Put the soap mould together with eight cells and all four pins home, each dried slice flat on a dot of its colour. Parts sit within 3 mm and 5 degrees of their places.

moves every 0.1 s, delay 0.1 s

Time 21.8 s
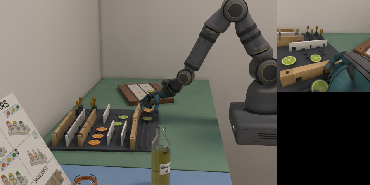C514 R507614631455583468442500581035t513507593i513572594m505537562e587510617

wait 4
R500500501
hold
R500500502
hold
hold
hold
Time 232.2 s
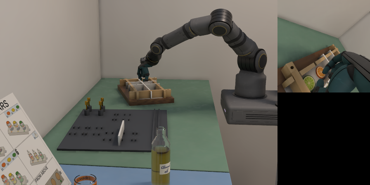C514 R504599704495600502448496585008t515525590i515554592m505536562e583524642

R486500425500481499500
R485500425500481499500
R485500425500481499500
R485500425500481499500
R486500425500481499500
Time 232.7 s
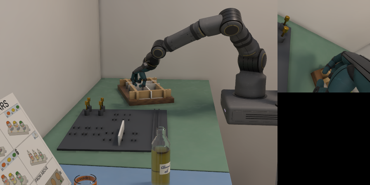C514 R499599674496600501428496569008t515525590i515554592m505536562e590524634

R486500425500481499500e509507485
R486500425499482499500e506509486
R486500425499482499500
R486499425499481499500
R486500425500481499500
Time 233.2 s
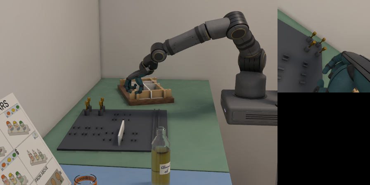C514 R493599645497600500413497550008t515525590i515554592m505536562e593527629

R485499425500481499500
R486500426500480499500
R487501430500478499500
R488502436500477499500
R488504441499478499500
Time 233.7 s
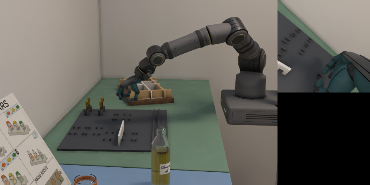C514 R488600616499600501403499524008t515525590i515554592m505536562e589533626

R489507444499480499500
R489514445
R489520448
R492526459500497500500
R495526473
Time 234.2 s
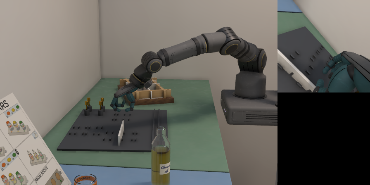C514 R484605595500600501400500507008t515525590i515554592m505536562e582544625

R498519488
R499510496499500500500
R500504500
hold
hold
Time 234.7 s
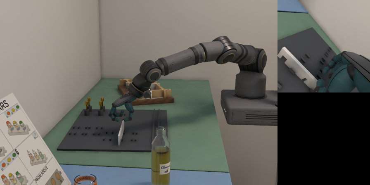C514 R484610592500600500400500506008t515525590i515554592m505536562e580549625

hold
R500505501
R500510501
R500515501
R500515501
R500515501
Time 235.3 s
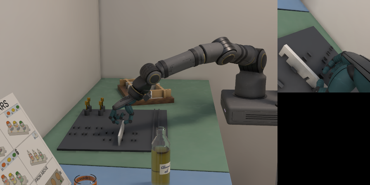C514 R484614591500600500400500506008t515525590i515554592m505536562e580551624

R500513501
hold
hold
hold
Rt500502500i500497500
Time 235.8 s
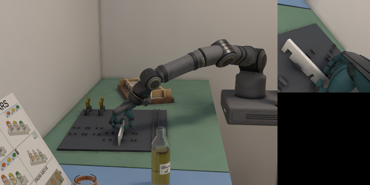C514 R484617592500600500400500506007t515525590i515554592m505536562e580552624

Rt500505500i500495500
Rt500504500i500495500
Ri501495500
Rt500502500i501495500
Ri501495500
Rt500503500i500495499
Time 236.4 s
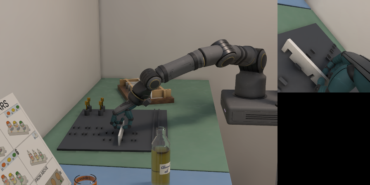C514 R484617592500600500400500506000t515530590i516547592m505536562e580552624

Rt500500499i500499499
Rt500502498i500497498m500500499
Rt501503498m500500497
Rt501504498i501496498
Rt500504499i501496498m500500497
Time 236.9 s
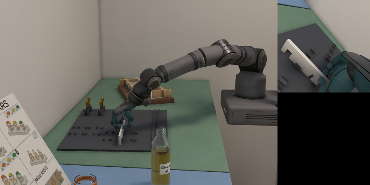C514 R484617592500600500400500506000t515530590i516545592m505537560e580552624

Rm500500497
hold
Rm500500497
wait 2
R501494501m500501498
R501487501
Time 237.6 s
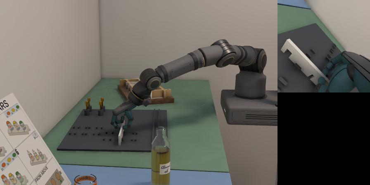C514 R484617592500600500400500506000t515531590i516545592m505537555e580552624

R500475501
R500464502
R501451504
R502444511e509473504
R506449526500502500500e516464504
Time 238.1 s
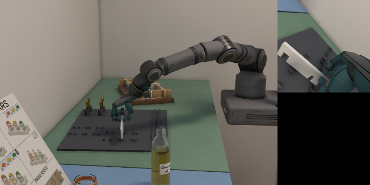C514 R484606592500600500400500506000t514531590i516545592m505538554e581545625

R510461542500505500500
R513476554500512500500
R514486558500518500500
R515493562500522500500
R516496566500523499500
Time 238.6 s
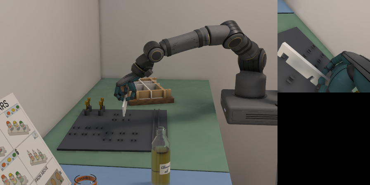C514 R488593608499600500402500518000t514531590i516545592m505538554e590532627

R517497571500523499500
R517498573500522499500
R517499573500521500500
R517500574501521500500
R517500574501520500500
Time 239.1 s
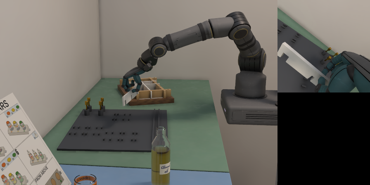C514 R494593635500600499411500546000t514531590i516545592m505538554e595525629

R517500573501520500500e502494506
R517500573500520499500e499496506
R517499573500520500500e496497507
R517499573500520500500
R517499573500520500500
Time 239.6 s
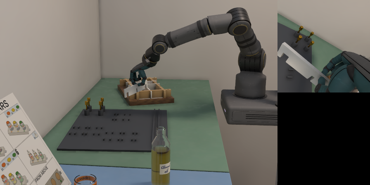C514 R500593663500600499427500568000t514531590i516545592m505538554e595522632

R517500573500521499500
R517500573500521499500
R517500573500521500500
R517500572501522500500
R516501566501523500500
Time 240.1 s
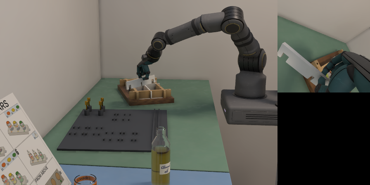C514 R507593691500600499448501585000t514531590i516545592m505538554e589522638

R514502560501524500500
R513503554500522500500
R512505552500519500500
R512511552500513500500
R512516551
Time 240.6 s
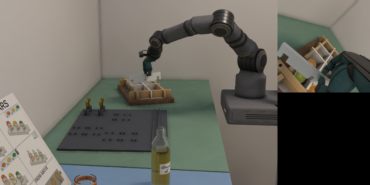C514 R512594714500600499475501597000t514531590i516545592m505538554e580526644

R509522539
R506523524
R503518510
hold
Rt502503498
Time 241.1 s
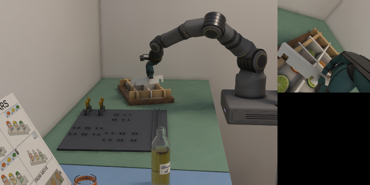C514 R515602726500600500479500598000t514531590i516545592m505538554e575528649

hold
hold
R500500500501501502500
R500501500502502503500
R500502500503503504500
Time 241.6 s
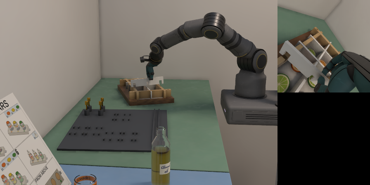C514 R515602726499600500479500598000t516530590i516545592m505538554e575528648

R500503500503503505500
R500504500503503505500
R499504500503503505500
R500505501
R500507501
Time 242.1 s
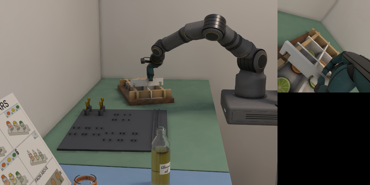C514 R514603726493600504484495598000t516530590i516545592m505538554e575530645

R500508501
R500508501
R500506500
hold
hold
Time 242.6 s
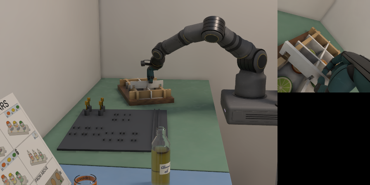C514 R514606726492600505484494599000t516530590i516545592m505538554e575532645

hold
R500500501
hold
R500500501501499500500
R500503501504498501500
R500505501508496502500
R500508500508496502500
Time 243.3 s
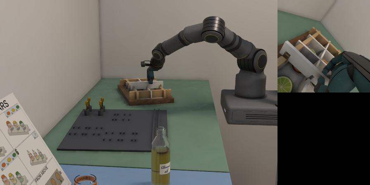C514 R514607726491599507483492598000t516530590i516545592m505538554e575533644

R500507500507497501500
R500506500
R501503500
R501502499500500500500
R501501499498500500500
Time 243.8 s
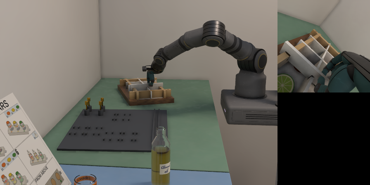C514 R514609726490599514480484597000t516530590i516545592m505538554e574535641

R500503500494500499500t500503499
R500505502491500498500
R499508503491500498500
R499511503493500499500
R499510502
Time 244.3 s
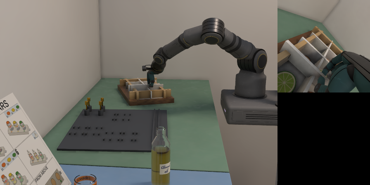C514 R514611726492599506480493598000t515530590i516545592m505538554e573532646

R500509501
hold
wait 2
Rt500503499
Rt500501500i500499500
Rt500499500i500501500
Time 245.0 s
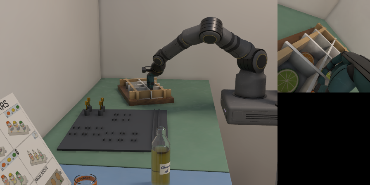C514 R514614726492600504480495598000t515529590i516546592m505538554e573533647

Rt500498500
Rt500498500i500502500
Rt500497500i500503500
Rt500496500i500504500
Rt500497500i499505500m500499503
Rt500499501i499504500m500500505
Rm500500505
Rm500500505
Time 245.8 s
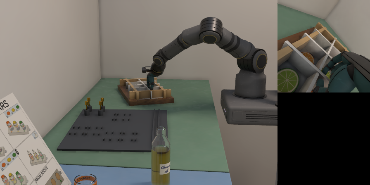C514 R514614726492600504480495598007t515525590i515552592m505537557e573533647

Rm500499504
Rm500500502
Rm500500502
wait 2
R500489501
R498477499
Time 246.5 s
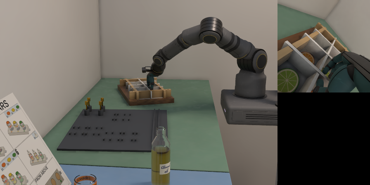C514 R514614726492600504480495598006t515526591i515553592m505536562e573533647

R491464491
R482458481500499500500t499497500i499503500
R476465474502494498500t499494501i499506500
R474475473503488497500t499495500
R476486475505483496500
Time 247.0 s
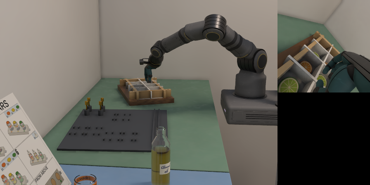C514 R509601720492600504477494597012t514522591i514557592m505537562e577530644

R478492479505479496500
R480495480506477495500
R480496480506476495500
R479497478506476495500
R477497476506476495500
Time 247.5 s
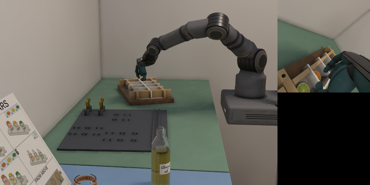C514 R501598712496599510451489586015t514521591i514559592m505537562e579527644

R476498474506476495500
R474499472506476495500
R472499470506475495500
R471500470506475495500
R470500469505476495500
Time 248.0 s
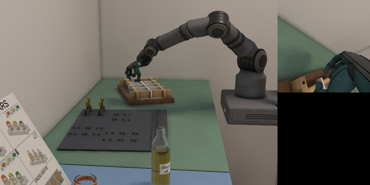C514 R491598701499598518425487565015t514521591i514559592m505537562e579527645

R470500468506476495500
R471499469505476495500
R472500469506476495500
R474500472505476496500
R475501474506476496500
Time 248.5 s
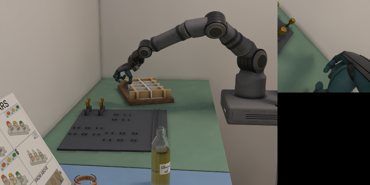C514 R480598689499597525407490537015t514521591i514559592m505537562e576528648

R478501477506475495500
R480501479506475495500
R482501481505475495500
R484501482505476495500
R485501484505476495500
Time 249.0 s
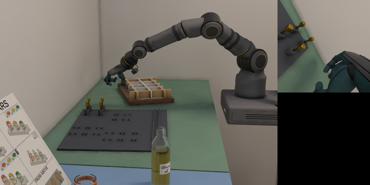C514 R472598680496594533400495504015t514521591i514559592m505537562e573529655

R485502483505477496500
R478505477504483497500
R471509470
R472514470
R479517477500498500500
